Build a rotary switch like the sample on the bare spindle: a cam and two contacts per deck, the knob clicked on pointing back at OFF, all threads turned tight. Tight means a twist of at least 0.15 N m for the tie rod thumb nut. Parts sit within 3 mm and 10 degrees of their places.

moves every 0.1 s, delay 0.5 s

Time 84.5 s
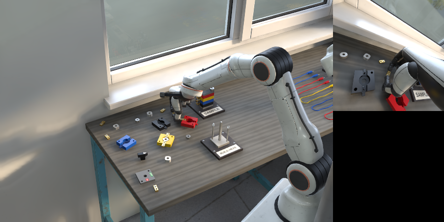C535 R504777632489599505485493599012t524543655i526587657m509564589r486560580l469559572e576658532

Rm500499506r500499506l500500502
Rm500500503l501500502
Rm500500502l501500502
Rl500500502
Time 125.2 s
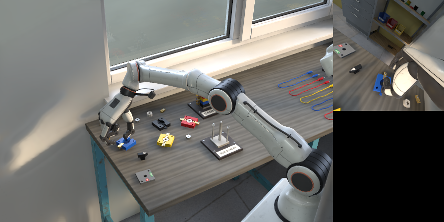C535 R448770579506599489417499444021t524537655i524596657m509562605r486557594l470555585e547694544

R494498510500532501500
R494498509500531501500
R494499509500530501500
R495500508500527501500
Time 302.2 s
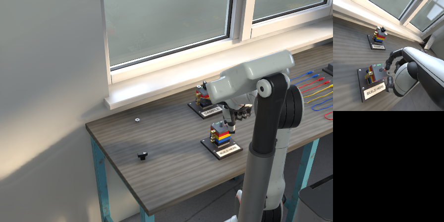C535 R559754581503600504523495597004t512548654i538583657m509563598r486559589l470558579e563641455

Rt510506497i495492495
Rt510507496i494493494
Rt511507496i494493494
Rt512508496i494492495
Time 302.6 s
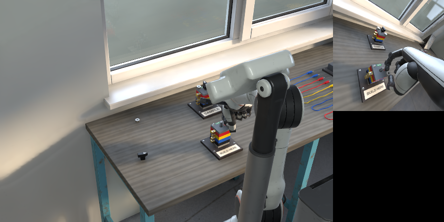C535 R559754581503600504524495597000t512553654i537578657m509563598r486559589l470558579e563641455

Rt511508496i495491495
Rt510509495
Rt508510495
Rt503499500i499501500
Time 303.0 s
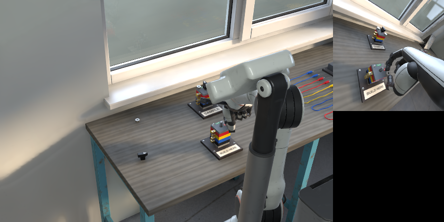C535 R559754581502600504524495597000t515551654i534580658m509563598r486559589l470558579e563641455

Rt501496500i499504500
Rt500495500
Rt496497500i503502499
Rt490500500i509499499
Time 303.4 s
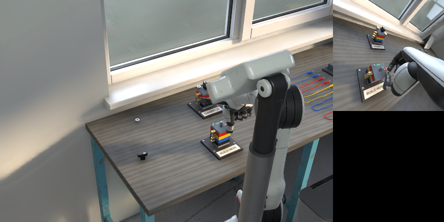C535 R559754581502600504524495597003t524548654i526582658m509563598r486559589l470558579e563641455

Rt486505500i513496500
Rt488507500i511494500
Rt495507499i505493499
Rt503509498i498491497
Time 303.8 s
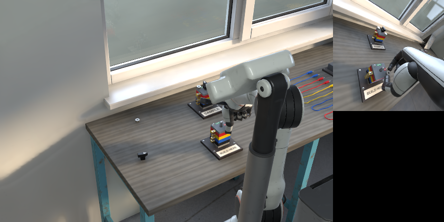C535 R559754581502600504524495597009t526544654i525586658m509563598r486559589l470558579e563641455

Rt508511497i494489496
Rt509507498i494491496
Ri494493496
Rt509506498
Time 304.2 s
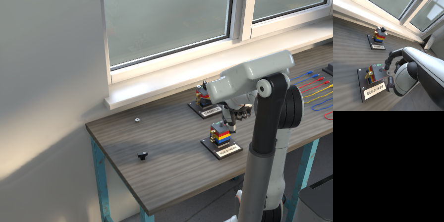C535 R559754581502600504523495597002t510549654i539581657m509563598r486559589l470558579e563641455

Rt509506497i494493495
Rt510507496i494493495
Rt510507496i494493495
Rt510508496i495492495
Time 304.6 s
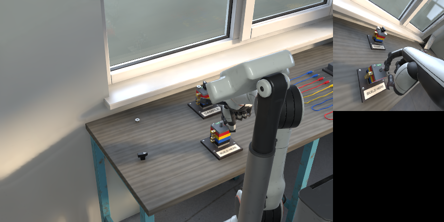C535 R559754581502600504524495597000t513553654i538577657m509563598r486559589l470558579e563641455

Rt510509495i496491495
Rt509510495
Rt504500500i499500500
Rt502497500i500503500
